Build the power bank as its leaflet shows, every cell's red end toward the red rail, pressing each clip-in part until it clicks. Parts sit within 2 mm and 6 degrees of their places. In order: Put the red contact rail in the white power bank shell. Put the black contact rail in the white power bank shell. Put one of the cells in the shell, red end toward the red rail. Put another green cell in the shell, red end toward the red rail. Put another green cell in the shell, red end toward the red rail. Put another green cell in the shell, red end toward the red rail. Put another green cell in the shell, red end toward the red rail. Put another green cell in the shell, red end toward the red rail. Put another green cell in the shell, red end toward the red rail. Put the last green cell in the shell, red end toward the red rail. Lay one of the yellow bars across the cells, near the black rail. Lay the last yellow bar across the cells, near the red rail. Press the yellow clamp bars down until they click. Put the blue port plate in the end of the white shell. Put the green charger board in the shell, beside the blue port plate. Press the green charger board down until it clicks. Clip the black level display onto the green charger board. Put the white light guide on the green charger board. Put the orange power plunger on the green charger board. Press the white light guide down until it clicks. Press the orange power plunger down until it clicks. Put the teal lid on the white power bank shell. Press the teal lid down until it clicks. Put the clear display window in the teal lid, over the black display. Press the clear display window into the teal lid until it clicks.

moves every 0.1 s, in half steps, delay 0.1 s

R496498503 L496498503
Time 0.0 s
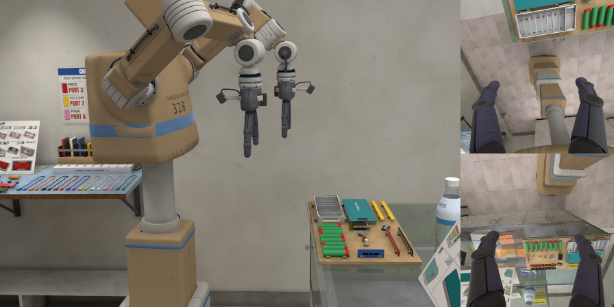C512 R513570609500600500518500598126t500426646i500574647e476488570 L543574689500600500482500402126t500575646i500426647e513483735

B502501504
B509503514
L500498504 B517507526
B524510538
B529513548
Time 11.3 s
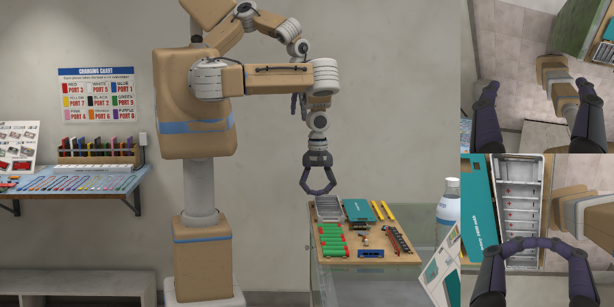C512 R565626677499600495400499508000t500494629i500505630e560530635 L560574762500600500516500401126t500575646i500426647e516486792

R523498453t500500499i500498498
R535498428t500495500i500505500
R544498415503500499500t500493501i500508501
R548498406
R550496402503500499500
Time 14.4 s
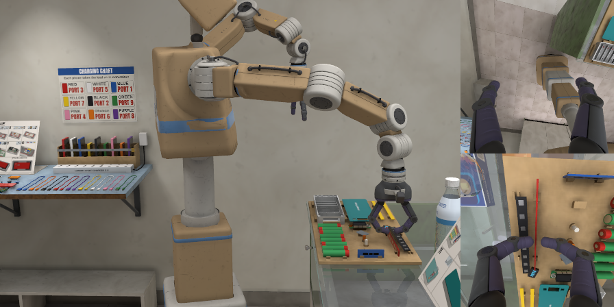C512 R603632606500600500400500508010t500486630i500513631e556532598 L561574762500600500516500401126t500575646i500426647e516485792

R495512502
hold
hold
Rt500506500i500494500
hold
Rt500506500
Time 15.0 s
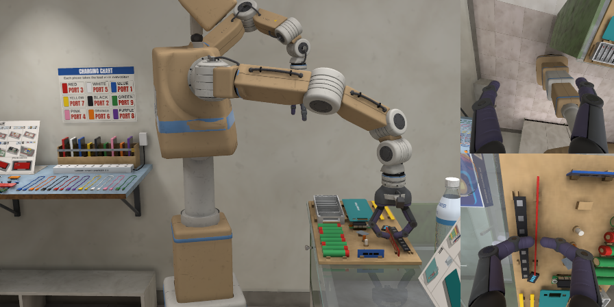C512 R603635606500600500400500508005t500489630i500511631e556535599 L561574762500600500516500401126t500575646i500426647e516485792

Rt500504500i500495500
Rt500499500i500499499
Rt500501498i500495497
Rt500503497i500493496
Ri500493496e504512506
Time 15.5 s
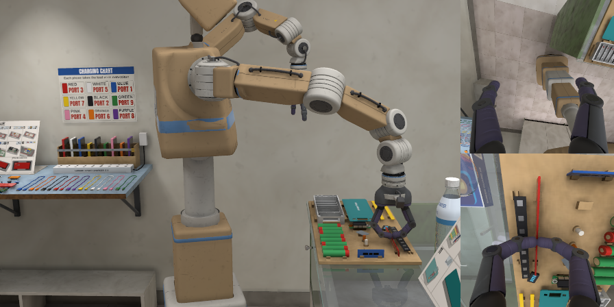C512 R603635606500600500400500508000t500492630i500506630e556535599 L561574762500600500516500401126t500575646i500426647e516485792

Rt500505498i500492496
R495492502t500505497
R496482503t500506497i500491495
R493464510t500506496i500490494
R487448523i500489493
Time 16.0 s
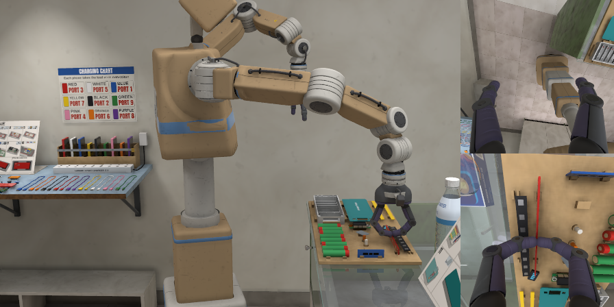C512 R603633606500600500400500508000t500492630i500506631e556535598 L561574762500600500516500401126t500575646i500426647e516486792

R478450545
R473464565
R468478584497500501500
R464490598
R461496603497498501500
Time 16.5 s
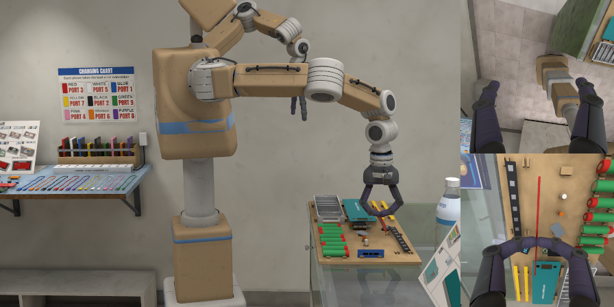C512 R598624622501600498400501508000t500492630i500506631e555528597 L560574762500600500516500401126t500575646i500426647e516486792

R459498602
R459498602497500501500
R460498601496500503500
R462498602
R463498600497500501500
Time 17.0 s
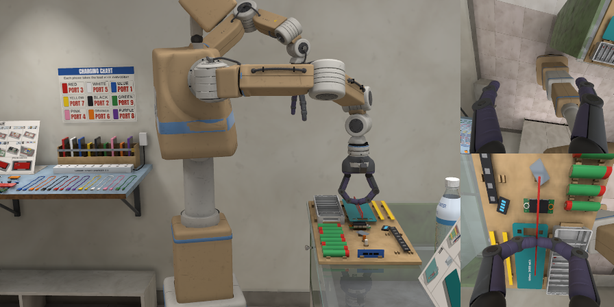C512 R589624649500600496400500508000t500492630i500506631e560529612 L560574762500600500516500401126t500575646i500426647e516486792

R461498599e501498589
R463502595
R468508580500500500500
R475512557
R486506529500500500500
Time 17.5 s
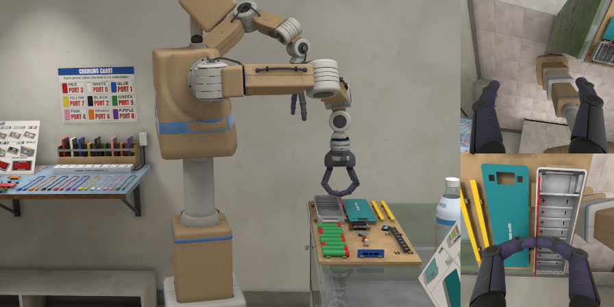C512 R581625674499600494400500508000t500492630i500506631e560531634 L560574763500600500516500401126t500575646i500426647e516486792

R494500508
hold
R497498496
hold
hold
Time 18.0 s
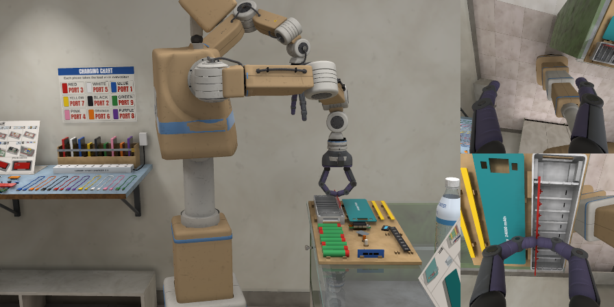C512 R580626676499600494400500508000t500492630i500506631e559532638 L560574762500600500516500401126t500575646i500426647e516486792

R497498496
R498498495
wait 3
R500500496
R502504496
R504508497
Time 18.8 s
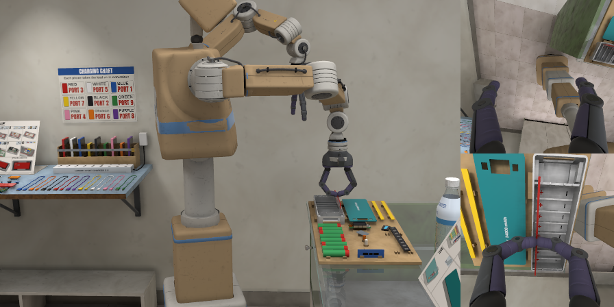C512 R580626676499600494400500508000t500492630i500506631e559532637 L560574762500600500516500401126t500575646i500426647e516486792

R502510501
R501508503
R500504504
R499506502504500497500
R498508499508500497500
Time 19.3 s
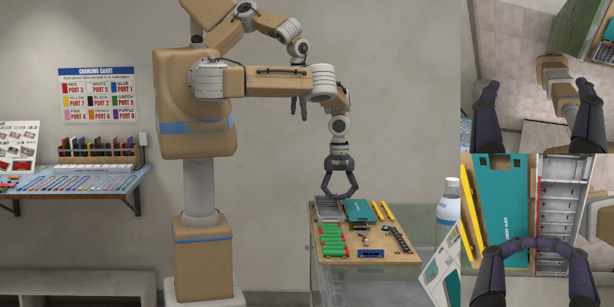C512 R582629677499600494400500508000t500492630i500506631e559534639 L561574762500600500516500401126t500575646i500426647e516486792

R496510494509500500500
R496510494507500499500
R497506496
hold
hold
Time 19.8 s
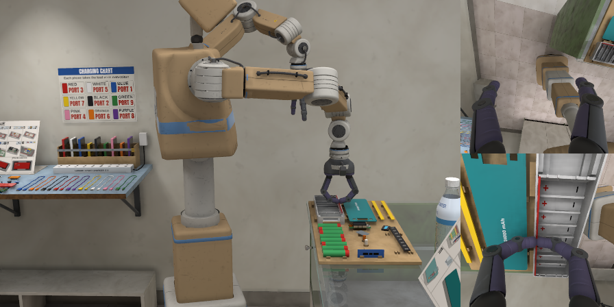C512 R582632676500600499400501508000t500492630i500506631e560536635 L561574762500600500516500401126t500575646i500426647e516486792

hold
R497496496t500503498i500494497
Rt500499500i500499500
Rt500498500i500502500
Rt500490501i500510500
Ri500511500
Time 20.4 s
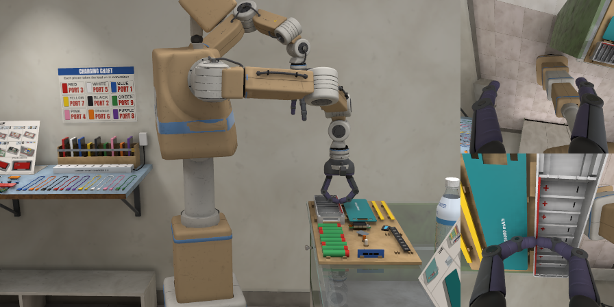C512 R582632676501600499400501508000t500491630i500506631e560536635 L560574762500600500516500401126t500575646i500426647e516486792

Rt500493500i500509500
R496496498t500498499
hold
hold
hold
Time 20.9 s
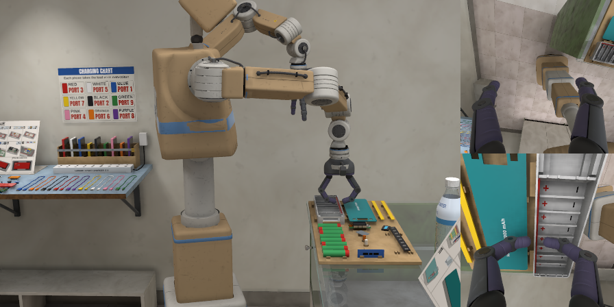C512 R582632676501600499400501508018t500482630i500517631e560536634 L560574762500600500516500401126t500575646i500426647e516486792

R496492498
R496484498
R500476491
R507472477
R516476457
R526484433
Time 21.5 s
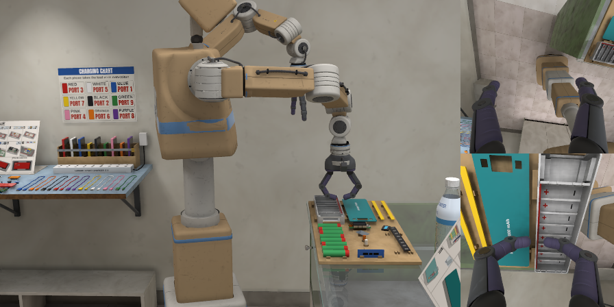C512 R582628674501600499400501508019t500482630i500517631e560533632 L560574763500600500516500401126t500575646i500426647e516486792

R531492417
R536494408
R537496409
R538498407500498500500
R537498411
